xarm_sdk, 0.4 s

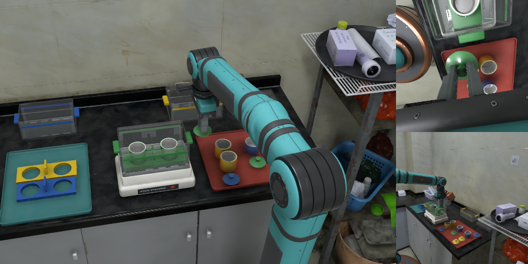R 489 246 943, 0 0 -100, 91 42 0, 16. Base. Camera -653 77 1893, 75 12 -65, 18 -98 2
arm.set_servo_cartesian([488.7, 246.1, 942.7, -180.0, 0.3, 114.7])
arm.set_gripper_position(126)
base.move(0.0, 0.0, 0.0)

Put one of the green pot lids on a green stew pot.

arm.set_servo_cartesian([474.4, 341.9, 963.2, -180.0, -0.2, 114.7])
arm.set_gripper_position(1)
base.move(-0.1, -0.2, 0.0)
